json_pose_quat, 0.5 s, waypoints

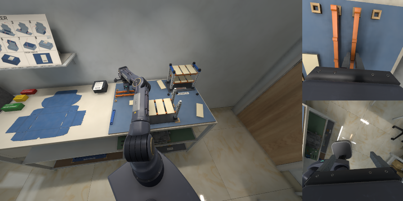R 390 -295 397, 0 0 -100, 0 -100 0, 110. L 281 780 38, 0 1 -100, 50 87 0, 15. Base. Head 53 49. Camera 19 64 725, 40 52 -75, 80 -61 0
{"right": {"position": [0.390, -0.295, 0.397], "rotation": [0.000, -1.000, 0.000, 0.001], "gripper": 0.110}, "left": {"position": [0.281, 0.780, 0.038], "rotation": [0.002, -0.259, -0.966, -0.002], "gripper": 0.015}, "base": [0.000, 0.000, 0.000], "head": [0.921, 0.850]}

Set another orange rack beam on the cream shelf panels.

{"right": {"rotation": [0.001, -1.000, 0.000, 0.001]}, "left": {"position": [0.282, 0.777, 0.058], "rotation": [0.001, -0.258, -0.966, -0.003], "gripper": 0.000}, "head": [0.918, 0.849]}
